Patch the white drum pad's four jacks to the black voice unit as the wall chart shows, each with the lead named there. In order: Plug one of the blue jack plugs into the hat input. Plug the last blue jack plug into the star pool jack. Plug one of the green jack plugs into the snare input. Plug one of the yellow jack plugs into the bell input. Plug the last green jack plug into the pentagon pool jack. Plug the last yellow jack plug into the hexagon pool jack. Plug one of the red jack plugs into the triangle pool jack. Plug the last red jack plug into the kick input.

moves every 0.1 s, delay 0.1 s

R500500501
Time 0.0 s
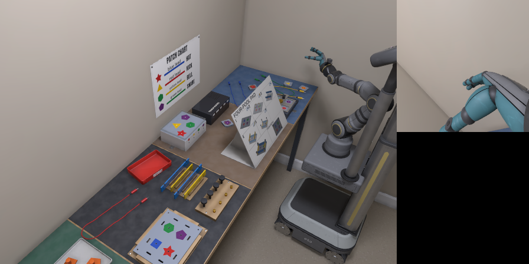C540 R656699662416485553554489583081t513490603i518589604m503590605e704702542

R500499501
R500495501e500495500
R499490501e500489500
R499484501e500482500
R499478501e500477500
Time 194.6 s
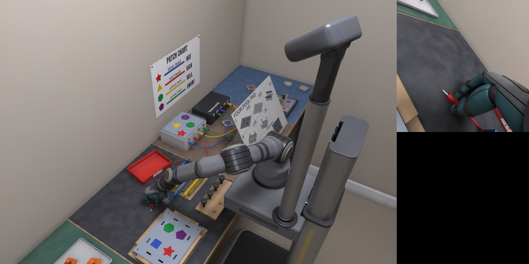C540 R450772455500600499404500529007t512526606i520546605m505545605e529674424

Rm499490495
Ri497489496
Rt503526489
hold
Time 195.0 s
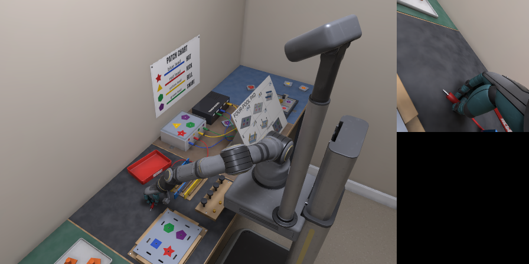C540 R450772455500600499404500529005t512528605i520546605m503544605e529674424

hold
R493486506501500501500
R486471512
R476455518503500504500e499478517
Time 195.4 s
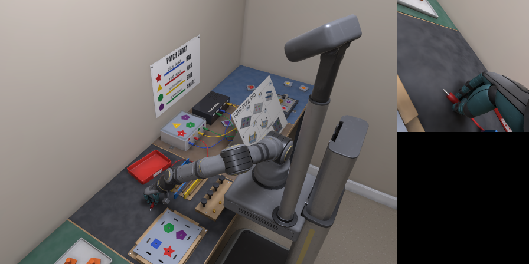C540 R450771456500600500404500529004t512528605i519547606m503544605e529674424

R470448524504500505500e500484513
R469445529506501507500e501490507
R472444534506503509500e501492506
R481444538507505510500
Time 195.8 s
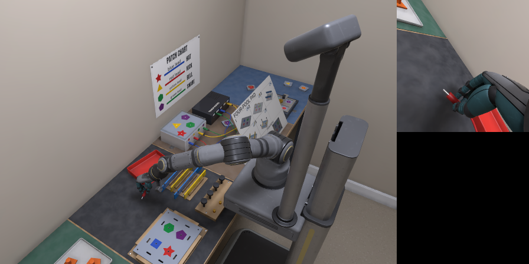C540 R442759461496600503404496529004t512529605i519547606m503544605e529668429

R490443541508507511500
R499444543508509512500
R507445545507511512500
R514449548506512512500e518473512
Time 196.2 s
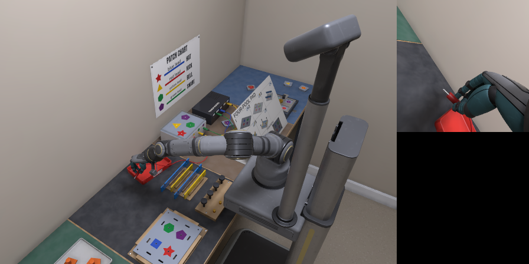C540 R436739475485598512408481534004t512529605i519547606m503544605e531663430

R520455551504513512500e518473514
R528466555501515511500e514483506
R535477557498516510500e508497495
R540487558496517509500
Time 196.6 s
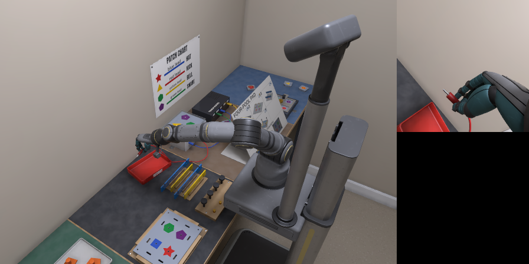C540 R441723490474595519417468545004t512529605i519547606m503544605e537655434

R543493557494517508500
R545497557493517508500
R546500557492517507500
R546501557491517506500
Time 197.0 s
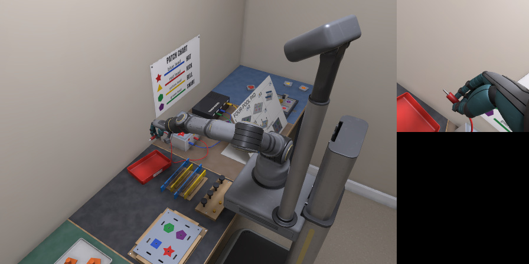C540 R454720508469593519430464561004t512529605i519547606m503544605e537658431

R546502558491517506500e489494521
R547502558490517506500
R547502557490517506500
R547502557490517506500
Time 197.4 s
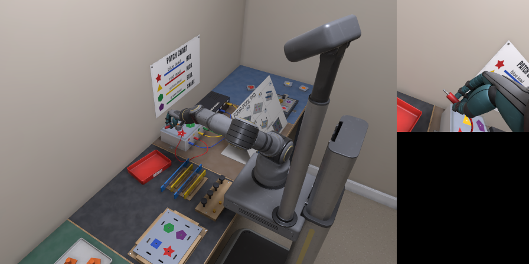C540 R466721524466593516443466575004t512529605i519547606m503544605e533657436

R546502556490517506500
R547502557490516505500
R547502557490516505500
R547501557490516505500
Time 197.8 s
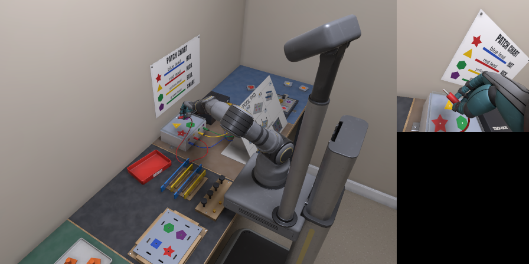C540 R483721544462592512462473589004t512529605i519547606m503544605e530654448

R545501555491516505500
R540501549491515504500
R534501540493512503500
R522500527495508502500
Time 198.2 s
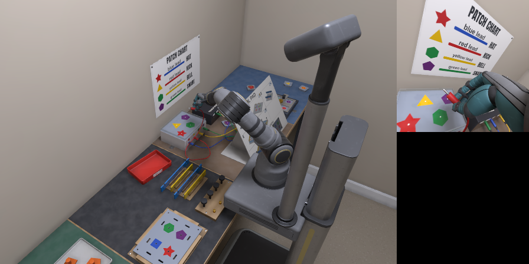C540 R497722562459591509480481596004t512529605i519547606m503544605e529651463

hold
R504500505
hold
hold
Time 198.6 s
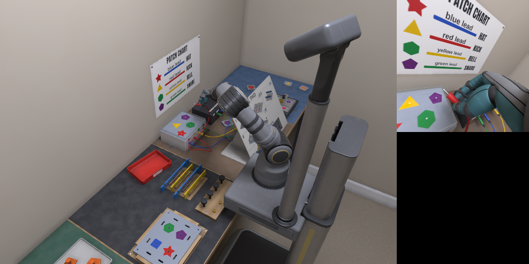C540 R502722568458590508487485598004t512529605i519547606m503544605e529651469

hold
R500500501
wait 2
R511506507495503496500
R521513514489506493500
R531519521485509490500
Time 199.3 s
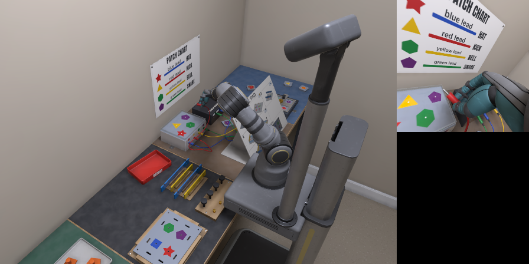C540 R504723569460591506488488598004t512529605i519547606m503544605e529651469

R534522525483511488500
R536524525483512487500
R537527525482512486500
R540531524483512486500e483538539
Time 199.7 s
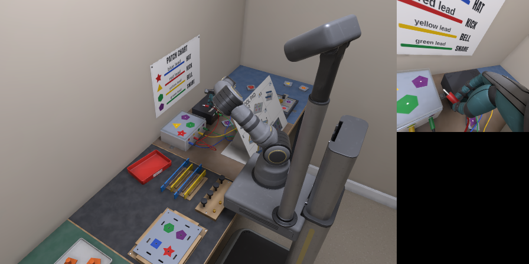C540 R514730576471596493499507600004t512529605i519547606m503544605e525656479

R541536522483512485500
R542543519485511486500
R541547516486510486500
R537545512489508489500
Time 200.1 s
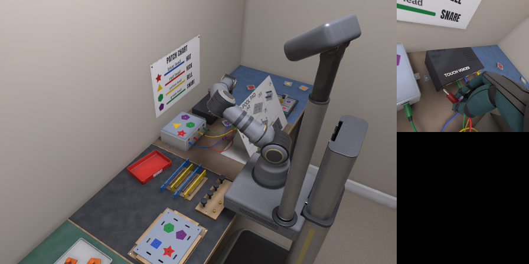C540 R528742583485596478514524596004t512529605i519547606m503544605e521668491

R530538508492506491500
R520525504
R510513502498502497500
hold
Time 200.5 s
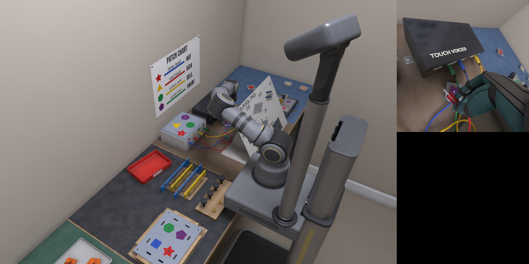C540 R537753585492595471522530593004t512529605i519547606m503544605e521678500

R501501500
hold
hold
hold
hold
